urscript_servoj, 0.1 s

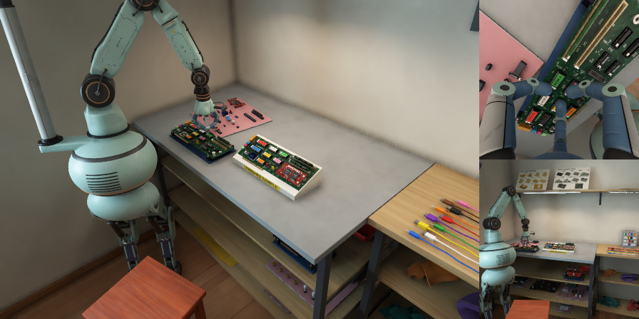R joints 76 30 127 19 22 138, 65 -379 63, 0 0 -100, -61 79 0, 23, tips 0 -21 131, 14 12 130, -15 12 130. Torso joints 281. Base. Camera -1304 -469 805, 83 -2 -55, -7 -100 -6
servoj([1.3347, 0.5314, 2.2159, 0.3387, 0.3851, 2.4075])
rq_move(214)
set_thumb([0.000, -0.021, 0.131])
set_index([0.014, 0.012, 0.130])
set_middle([-0.015, 0.012, 0.130])
set_torso([0.281])
set_base([0.000, 0.000, 0.0000])

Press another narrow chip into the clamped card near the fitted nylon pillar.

servoj([1.3301, 0.5227, 2.1963, 0.3249, 0.4133, 2.2129])
rq_move(207)
set_thumb([0.000, -0.021, 0.132])
set_index([0.018, 0.011, 0.132])
set_middle([-0.018, 0.011, 0.133])
set_base([0.000, 0.000, -0.0001])
